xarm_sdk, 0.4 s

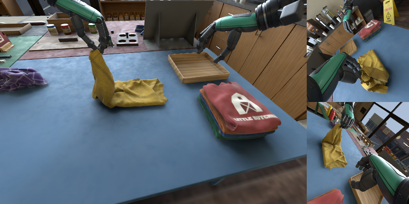R 589 -233 195, 18 19 -97, 65 72 26, 46, tips 15 17 125, 21 77 126, 4 77 126, -13 77 122, -28 79 109. L 626 119 201, -1 -5 -100, -9 99 -5, 0, tips 15 -43 122, 21 -57 125, 4 -55 124, -13 -52 121, -28 -54 109. Base. Head -6 30. Camera 206 -9 377, 70 -9 -71, -10 -99 3
right.set_servo_cartesian([588.6, -233.4, 194.6, 164.8, 0.6, 137.9])
right.set_gripper_position(406)
right.move_thumb(14.6, 16.5, 124.6)
right.move_index(21.1, 77.3, 125.8)
right.move_middle(3.8, 77.5, 125.7)
right.move_ring(-13.0, 77.3, 121.8)
right.move_little(-27.9, 79.2, 109.0)
left.set_servo_cartesian([625.8, 118.9, 201.5, -176.9, -0.6, -175.0])
left.set_gripper_position(0)
left.move_thumb(15.1, -43.5, 121.9)
left.move_index(21.2, -56.7, 125.2)
left.move_middle(3.9, -54.7, 124.4)
left.move_ring(-12.8, -51.9, 121.4)
left.move_little(-28.0, -53.9, 109.1)
base.move(0.0, 0.0, 0.0)
head.move(-6.0, 29.9)

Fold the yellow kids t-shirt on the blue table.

right.set_servo_cartesian([588.4, -233.5, 194.6, 164.9, 0.7, 137.9])
right.set_gripper_position(403)
right.move_thumb(14.7, 16.4, 124.6)
right.move_index(21.1, 76.7, 125.8)
right.move_ring(-12.9, 77.1, 121.8)
right.move_little(-27.9, 79.3, 109.0)
left.set_servo_cartesian([626.0, 130.4, 204.1, -176.3, -0.8, -175.0])
left.move_thumb(17.1, -52.6, 118.3)
left.move_index(20.4, -48.1, 122.1)
left.move_middle(4.1, -53.0, 123.5)
left.move_little(-28.0, -53.8, 109.2)
base.move(0.0, -0.1, 0.0)
